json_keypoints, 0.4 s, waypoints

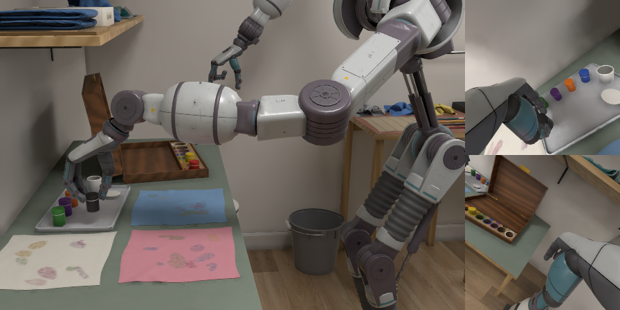R 519 -528 209, -1 0 -100, 100 9 -1, 62, tips 21 2 153, 21 114 155, 8 55 93. L 932 348 88, 0 0 -100, -100 8 0, 23, tips 21 -35 153, 29 -78 154, 5 -79 154. Base. Camera 712 1601 553, -10 -95 -29, -99 11 0
{"right": {"points": [519.4, -528.4, 329.1, 477.9, -531.8, 209.3, 559.5, -524.7, 208.8], "thumb": [21.0, 2.0, 153.4], "index": [21.3, 113.8, 154.7], "middle": [8.5, 54.6, 93.1]}, "left": {"points": [931.6, 348.1, 208.0, 910.4, 350.3, 87.9, 953.5, 346.7, 88.0], "thumb": [21.2, -35.1, 153.1], "index": [29.4, -78.2, 154.4], "middle": [5.4, -79.4, 154.3]}, "base": [0.0, 0.0, 0.000]}

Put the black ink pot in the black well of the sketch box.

{"right": {"points": [519.3, -528.4, 329.2, 477.8, -531.8, 209.4, 559.4, -524.7, 208.9], "thumb": [21.4, 1.4, 153.3], "index": [21.3, 114.5, 154.6], "middle": [8.5, 54.7, 93.2]}, "left": {"points": [899.1, 292.9, 244.3, 885.3, 294.3, 124.3, 913.8, 292.3, 124.4], "thumb": [21.6, -43.8, 151.1], "index": [29.1, -71.6, 152.7], "middle": [5.8, -76.1, 153.3]}}
